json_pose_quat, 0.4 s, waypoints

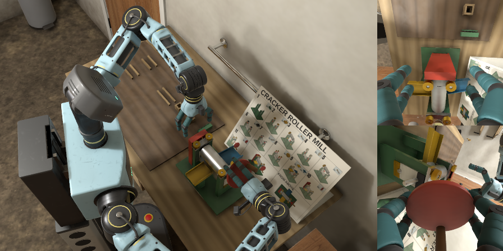R 458 -127 1043, -16 91 -39, -45 28 85, 82, tips 18 -49 131, 19 49 132, -19 51 132, -19 -51 131. L 375 97 1053, 1 -6 -100, 93 38 -1, 91, tips 19 54 131, 19 -53 131, -19 -53 131, -19 53 131. Base. Camera 157 -621 2119, 15 55 -82, 96 -27 -1
{"right": {"position": [0.458, -0.127, 1.043], "rotation": [0.065, -0.239, 0.798, 0.550], "gripper": 0.082, "thumb": [0.018, -0.049, 0.131], "index": [0.019, 0.049, 0.132], "middle": [-0.019, 0.051, 0.132], "ring": [-0.019, -0.051, 0.131]}, "left": {"position": [0.375, 0.097, 1.053], "rotation": [0.021, 0.557, 0.830, -0.019], "gripper": 0.091, "thumb": [0.019, 0.054, 0.131], "index": [0.019, -0.053, 0.131], "middle": [-0.019, -0.053, 0.131], "ring": [-0.019, 0.053, 0.131]}, "base": [0.000, 0.000, 0.000]}

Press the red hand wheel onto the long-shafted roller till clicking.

{"right": {"position": [0.476, -0.178, 0.966], "rotation": [-0.049, -0.063, 0.707, 0.703], "gripper": 0.067, "thumb": [0.017, -0.020, 0.130], "index": [0.024, 0.007, 0.125], "middle": [-0.014, 0.006, 0.125], "ring": [-0.014, -0.005, 0.124]}, "left": {"position": [0.375, 0.096, 1.095], "rotation": [0.018, 0.557, 0.830, -0.020], "ring": [-0.019, 0.054, 0.131]}}
